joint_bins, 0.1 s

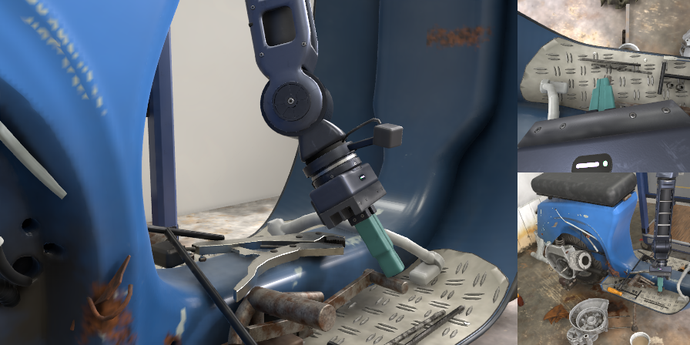R joints 89 94 -1 71 146 20 15, 196 -906 314, 19 -52 -83, -93 -36 1, 0. Camera -293 -1234 523, 64 75 -17, 76 -65 -1

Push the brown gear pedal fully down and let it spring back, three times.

128 125 128 131 128 129 128 3
